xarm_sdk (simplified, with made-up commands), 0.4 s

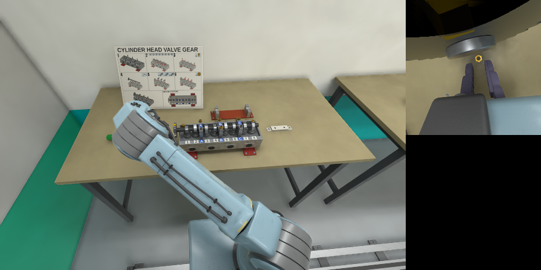R 543 286 40, -4 -56 -83, -100 8 0, 19. Base. Camera 17 178 674, 64 -5 -76, -8 -100 0
arm.set_servo_cartesian([543.2, 285.8, 39.9, 179.9, -34.0, -94.3])
arm.set_gripper_position(225)
base.move(0.0, 0.0, 0.0)

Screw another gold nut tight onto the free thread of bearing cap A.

arm.set_servo_cartesian([542.3, 278.0, 27.8, 179.9, -34.0, -93.3])
base.move(0.0, -0.1, 0.0)
